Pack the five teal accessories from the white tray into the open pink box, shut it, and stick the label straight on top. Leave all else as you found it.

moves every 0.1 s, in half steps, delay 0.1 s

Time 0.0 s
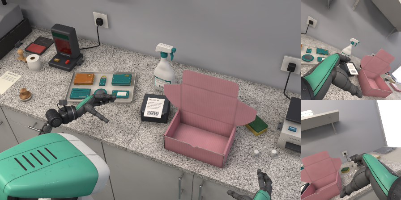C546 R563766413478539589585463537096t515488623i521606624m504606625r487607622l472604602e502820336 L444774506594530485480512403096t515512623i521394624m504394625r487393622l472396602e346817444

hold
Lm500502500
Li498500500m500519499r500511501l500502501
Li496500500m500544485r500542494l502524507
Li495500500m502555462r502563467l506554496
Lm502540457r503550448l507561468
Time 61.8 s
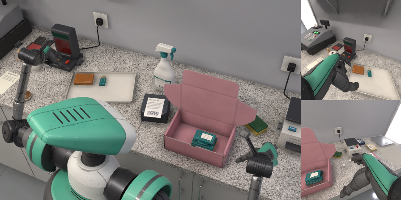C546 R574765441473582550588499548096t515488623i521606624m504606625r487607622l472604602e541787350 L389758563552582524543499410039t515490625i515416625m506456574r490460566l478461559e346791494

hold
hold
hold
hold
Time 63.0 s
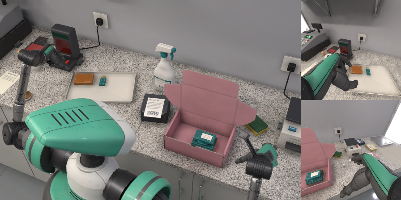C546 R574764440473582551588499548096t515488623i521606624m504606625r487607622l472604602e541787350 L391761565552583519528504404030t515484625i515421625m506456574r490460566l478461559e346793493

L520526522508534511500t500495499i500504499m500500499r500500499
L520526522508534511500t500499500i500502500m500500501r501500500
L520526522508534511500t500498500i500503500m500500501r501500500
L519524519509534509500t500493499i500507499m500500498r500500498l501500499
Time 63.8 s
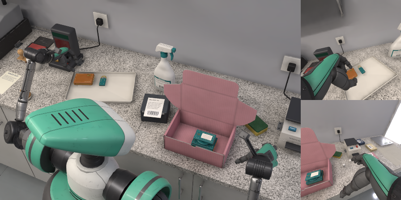C546 R574764440473582551588499548096t515488623i521606624m504606625r487607622l472604602e541787350 L400773573544590503476515404021t515479624i516428625m506457574r490460565l479461559e347793495

L521524520507534508500
L521526520507534508500
L521526520508532511500
L521526520508532511500
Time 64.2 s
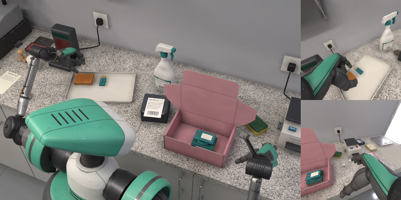C546 R574764440473582551588499548096t515488623i521606624m504606625r487607622l472604602e541787350 L404778577537593497451517414025t515481624i515426625m506457574r490460566l479461559e348789498

L522526518508534511500
L521526520508534511500
L521524520509534509500e506466523
L521524520507534508500
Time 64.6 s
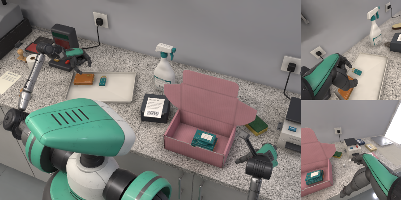C546 R574764440473582551588499548096t515488623i521606624m504606625r487607622l472604602e541787350 L408784582528596494430516431025t515481624i515425625m506457574r490460566l479461559e349783502

L519526519506534510500
L519526519508532511500
L521526520508532511500
L523526521508534511500
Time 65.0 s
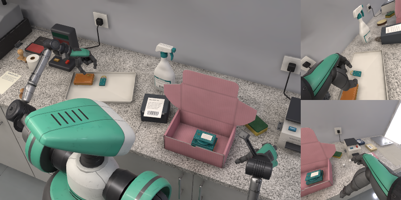C546 R574764440473582551588499548096t515488623i521606624m504606625r487607622l472604602e541787350 L413790586519598493414514451025t515481624i515425625m506457574r490460566l479461559e353778508

L524526519508534511500
L522526518506534510500
L520526517506534510500
L522526518508534511500
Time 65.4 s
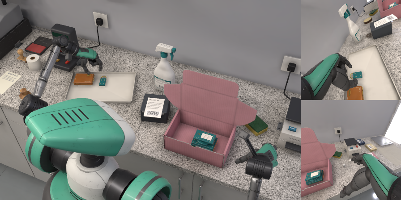C546 R574764440473582551588499548096t515488623i521606624m504606625r487607622l472604602e541787350 L417795590510599494403509475025t515481624i515425625m506457574r490460566l479461559e364778516

L520526517508532511500
L519522516507530508500
L514516512505524507500
L511510508504516505500
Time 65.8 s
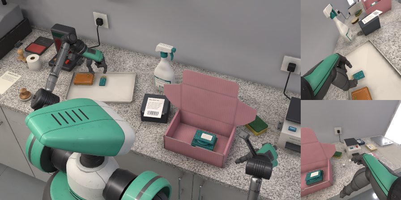C546 R574764440473582551588499548096t515488623i521606624m504606625r487607622l472604602e541787350 L421801594502600498400502500025t515481624i515425625m506457574r490460566l479461559e376776521

L505506503503508504500
hold
hold
hold
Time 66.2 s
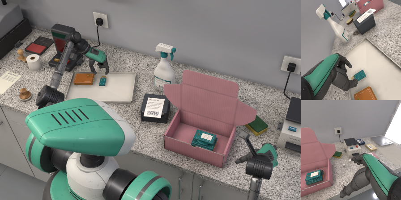C546 R574764440473582551588499548096t515488623i521606624m504606625r487607622l472604602e541787350 L423803595500600500400500508025t515481624i515425625m506457574r490460566l479461559e380774523

L501520503
L503542504
L503556504
L501556503
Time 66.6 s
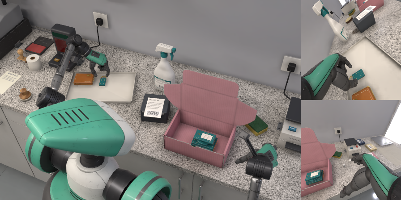C546 R574764440473582551588499548096t515488623i521606624m504606625r487607622l472604602e541787350 L423808595500600500400500507025t515481624i515425625m506457574r490460566l479461559e380776522

L500550500
L500538500
L500522500
hold
